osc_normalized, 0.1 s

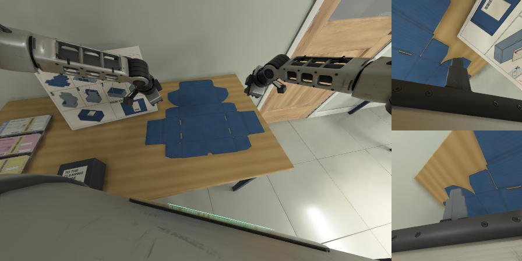R 656 -121 124, 50 16 -85, -87 8 -49, 0. L 510 284 125, 43 15 -89, 62 68 41, 0. Base. Head 12 56. Camera 110 15 535, 55 12 -83, 21 -98 0

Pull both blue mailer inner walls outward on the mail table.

[-0.006, -0.001, -0.006, 0.004, 0.012, -0.010, 1.00, 0.000, -0.001, -0.009, 0.000, 0.000, 0.000, 1.00, 0.000, 0.000, 0.000, 0.000, 0.000]
